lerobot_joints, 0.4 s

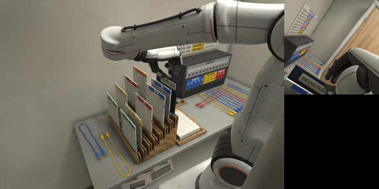R joints -34 -9 114 -107 137 67, 428 -11 403, 5 -45 -89, 7 -89 45, 12, tips 22 50 176, 33 83 178, 9 83 178, -14 57 94, -31 56 84. Torso joints 503. Base. Camera -100 373 705, 76 -37 -53, -44 -90 -1
{"j1.pos": -34.1, "j2.pos": -8.7, "j3.pos": 114.2, "j4.pos": -107.0, "j5.pos": 136.9, "j6.pos": 66.8, "grip.pos": 9, "thumb_x.pos": 21.5, "thumb_y.pos": 49.7, "thumb_z.pos": 176.3, "index_x.pos": 33.3, "index_y.pos": 82.8, "index_z.pos": 178.2, "middle_x.pos": 9.4, "middle_y.pos": 83.4, "middle_z.pos": 178.1, "ring_x.pos": -13.9, "ring_y.pos": 57.2, "ring_z.pos": 94.0, "little_x.pos": -30.6, "little_y.pos": 55.7, "little_z.pos": 84.3, "t1.pos": 503.2, "forward.pos": 0.0, "left.pos": 0.0, "turn_left.pos": 0.0}

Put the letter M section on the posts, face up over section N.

{"j1.pos": -35.9, "j2.pos": -7.1, "j3.pos": 115.4, "j4.pos": -107.6, "j5.pos": 138.6, "j6.pos": 68.0, "grip.pos": 9, "thumb_x.pos": 21.7, "thumb_y.pos": 49.6, "thumb_z.pos": 176.3, "index_x.pos": 33.3, "index_y.pos": 82.7, "index_z.pos": 178.2, "middle_x.pos": 9.3, "middle_y.pos": 83.5, "middle_z.pos": 178.3, "ring_x.pos": -14.0, "ring_y.pos": 57.7, "ring_z.pos": 93.4, "little_x.pos": -30.2, "little_y.pos": 55.3, "little_z.pos": 83.9, "t1.pos": 503.3, "forward.pos": 0.0, "left.pos": 0.0, "turn_left.pos": 0.0}
